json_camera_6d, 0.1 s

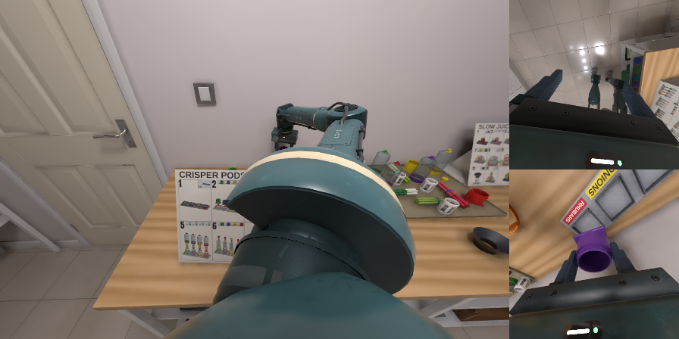R 142 -86 829, 8 68 73, -93 -21 30, 57. L -498 236 -9, 0 80 60, 36 -56 75, 110. Base. Head -69 37. Camera 569, 0 -80 -60
{"right": {"position": [0.142, -0.086, 0.829], "rotation": [-0.354, 0.706, -0.614, -0.932, -0.210, 0.296], "gripper": 0.057}, "left": {"position": [-0.498, 0.236, -0.009], "rotation": [-0.934, -0.214, 0.288, 0.358, -0.558, 0.749], "gripper": 0.110}, "base": [0.000, 0.000, 0.000], "head": [-1.204, 0.641]}

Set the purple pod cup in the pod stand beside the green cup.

{"right": {"position": [0.087, -0.084, 0.820], "rotation": [-0.223, 0.730, -0.646, -0.973, -0.130, 0.189], "gripper": 0.051}, "left": {"position": [-0.499, 0.236, -0.009], "rotation": [-0.934, -0.214, 0.288, 0.358, -0.558, 0.748], "gripper": 0.110}, "base": [0.000, 0.000, 0.000], "head": [-1.203, 0.640]}
